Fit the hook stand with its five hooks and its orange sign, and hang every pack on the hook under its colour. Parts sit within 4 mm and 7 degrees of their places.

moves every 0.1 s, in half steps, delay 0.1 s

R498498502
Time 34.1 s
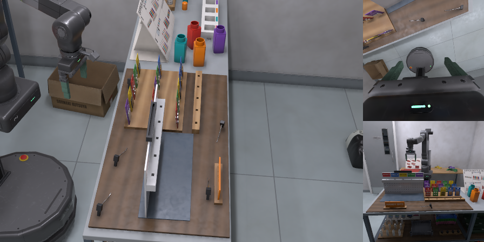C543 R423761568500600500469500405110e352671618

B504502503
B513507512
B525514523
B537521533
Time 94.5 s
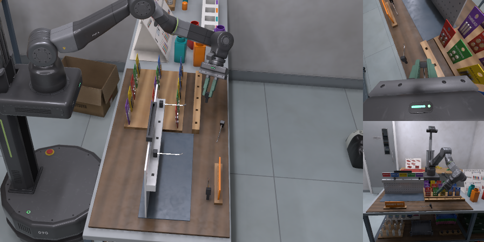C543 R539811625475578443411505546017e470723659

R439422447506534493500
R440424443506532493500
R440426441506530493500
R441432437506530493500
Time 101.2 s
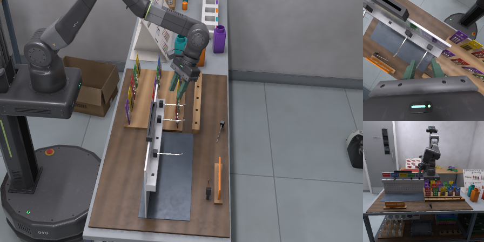C543 R506785597470591472435502576040e444692639

R434512583497462504500
R430518576500466502500
R425522570500468502500
R421524568500472502500
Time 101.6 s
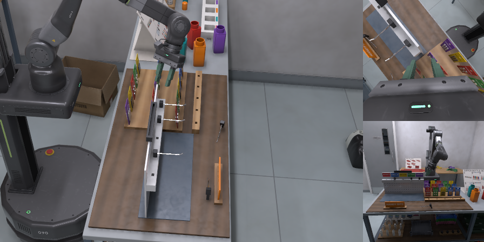C543 R492789614478590463417502555040e431683649

R421526568500474502500
R420526565500476502500
R418528563500476502500
R419528557500478502500
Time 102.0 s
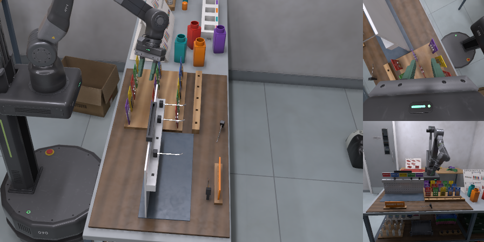C543 R474795629484589458407501538040e420677656

R429526549500482502500
R441520539500486502500
R460514527502490502500
R476508518502494500500
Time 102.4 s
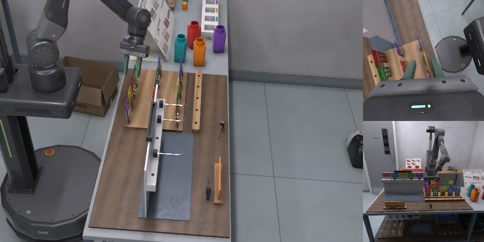C543 R462800638488589456404500526040e413675660

R486504509
R493502505
hold
R498500500
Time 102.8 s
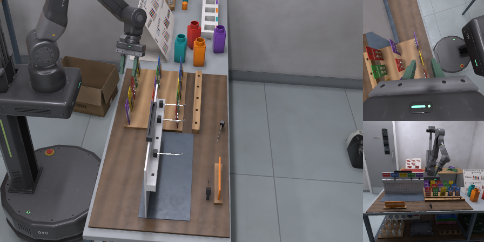C543 R460800639489589456403500526040e412675661

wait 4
R500500498500498500500
hold
R498500498
hold
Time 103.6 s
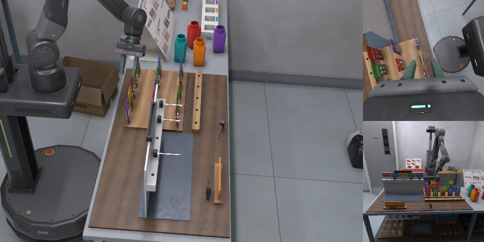C543 R460801639489589456403500525040e412675661

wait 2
B500499500
B499496501
B497491503
B495486505
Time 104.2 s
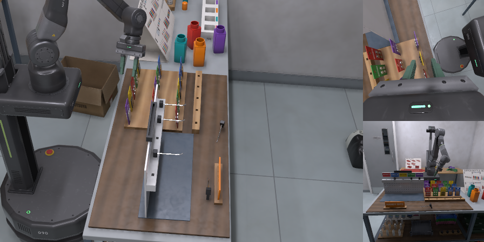C543 R460801638489589456403500525040e412675659

B494481506
B493476508
B491472509
B490468510
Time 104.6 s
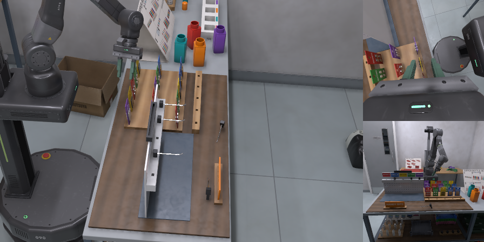C543 R457801632490589456403500522040e408675650

B489463512
B488459514
B486455515
B485452515
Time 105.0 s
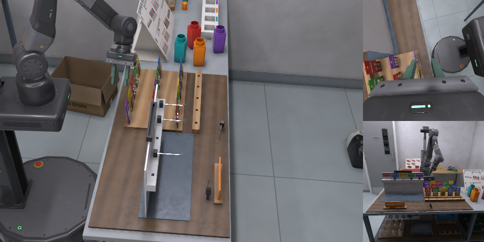C543 R451801619492589455402500519040e401675635

B484448516
B484445518
B483442519
B482439520
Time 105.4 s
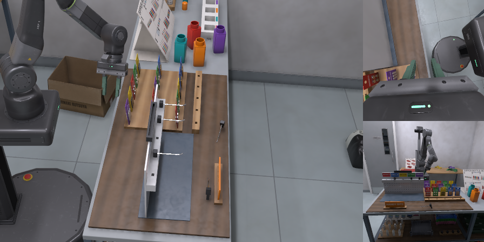C543 R445801601494589455401500514040e394675614

B481437520
B480435521
B480433522
B480431522
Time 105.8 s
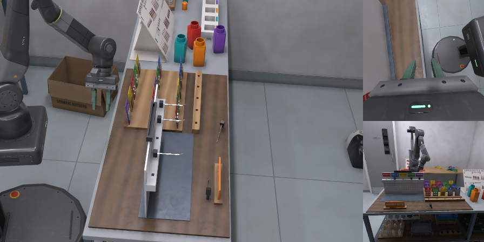C543 R438801579497589455400500507040e386675588

B480430522
B479429523
B479428524
B479428523
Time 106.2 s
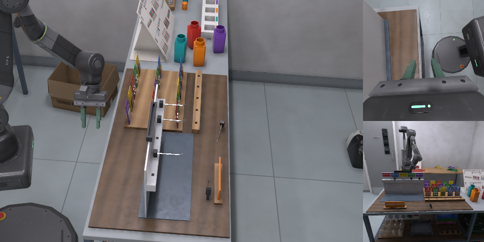C543 R433801554500589455400500500040e380675559

B479429523
B479429523
B479430523
B479431522
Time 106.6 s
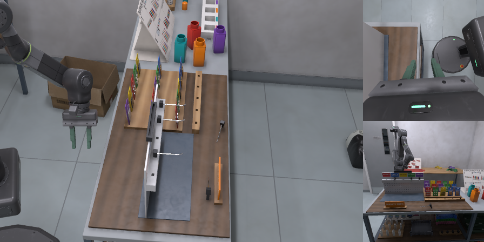C543 R429801528503589455400500493040e376675530

B480433522
B481434521
B481436520
B481439520
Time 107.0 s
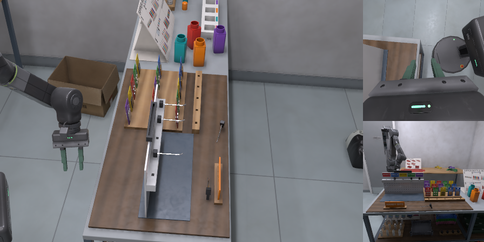C543 R427801504506589455401500487040e374675502

B482442519
B484444518
B485447517
B485451516
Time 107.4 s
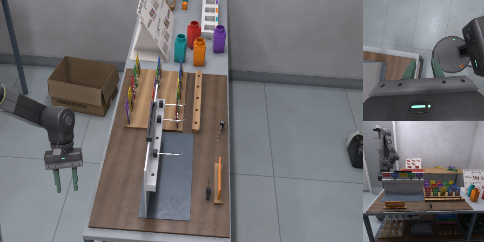C543 R426801483509589456402500481040e374675479

B486455515
B487459514
B489462512
B490466510
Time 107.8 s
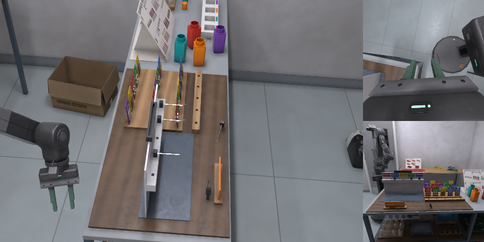C543 R426801467511589456403500477040e374675462

B491471509
B492476508
B494481507
B495485505
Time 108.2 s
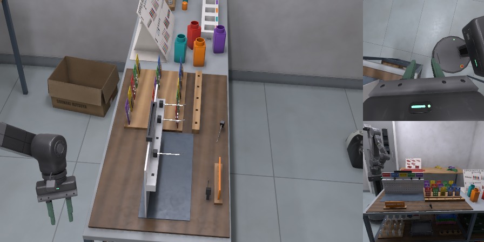C543 R427801457512589456403500474040e375675451

B497490503
B498495502
hold
hold
